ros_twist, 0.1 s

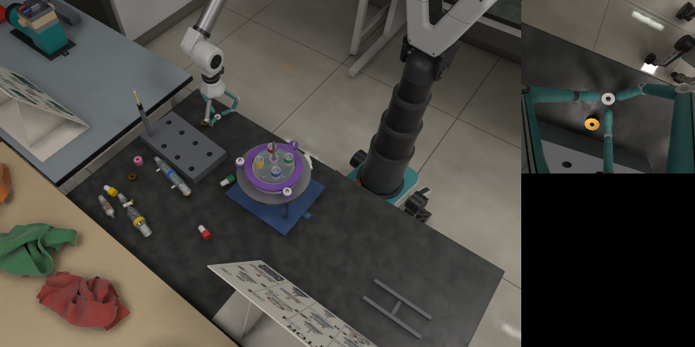R 447 -486 -12, 0 0 -100, -1 100 0, 31, tips 0 -22 167, 19 11 168, -19 11 168. Base. Camera 1001 399 1130, -37 -43 -82, -74 67 -2

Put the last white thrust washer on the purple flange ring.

twist: {linear: {x: 0.000, y: -0.001, z: -0.020}, angular: {x: 0.00, y: 0.00, z: 0.00}}
gripper: {position: 0.031}
thumb: {thumb_x: 0.000, thumb_y: 0.000, thumb_z: 0.000}
index: {index_x: 0.000, index_y: 0.000, index_z: 0.000}
middle: {middle_x: 0.000, middle_y: 0.000, middle_z: 0.000}
cmd_vel: {linear: {x: 0.000, y: 0.000}, angular: {z: 0.00}}
